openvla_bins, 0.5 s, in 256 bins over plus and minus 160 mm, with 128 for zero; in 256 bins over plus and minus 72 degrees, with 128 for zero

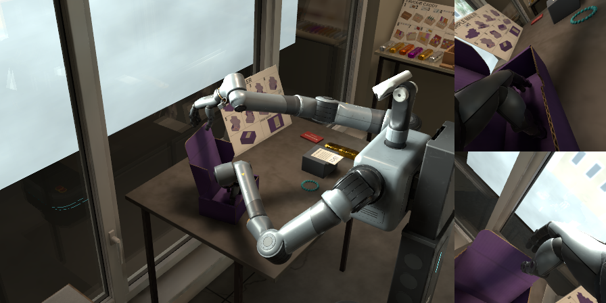R -96 -99 1976, -12 82 57, -90 -33 29, 31, tips 17 23 124, 26 70 125, 6 71 124, -15 71 121. L 28 187 2069, -1 83 55, -20 54 -82, 94, tips 17 8 122, 29 -102 125, 6 -102 125, -17 -101 121. Camera 1263, 0 -85 -53

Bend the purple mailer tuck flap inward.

132 144 136 128 128 128 81 128 128 128 128 128 128 128 128 128 128 128 128 128 129 127 128 128 128 209 128 128 128 128 128 128 128 128 128 128 128 128
